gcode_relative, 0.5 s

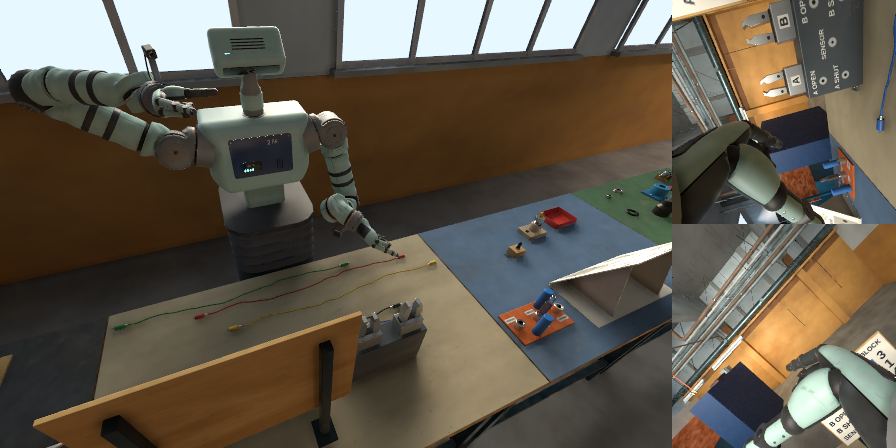R 351 -130 673, 42 90 7, 91 -42 -2, 61, tips 13 -11 103, 13 89 104, 5 37 62. L 402 298 222, 23 83 -50, -97 14 -21, 60, tips 13 10 103, 13 -88 104, 5 -37 63. Base. Camera 957 -119 863, -71 30 -64, 37 93 3

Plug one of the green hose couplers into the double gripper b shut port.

T1 G91 G1 X-0.7 Y-0.5 Z0.1 A0.0 B0.0 C0.0 S60.6
T2 G91 G1 X-86.4 Y-40.6 Z-89.9 A-14.8 B10.9 C3.7 S60.5
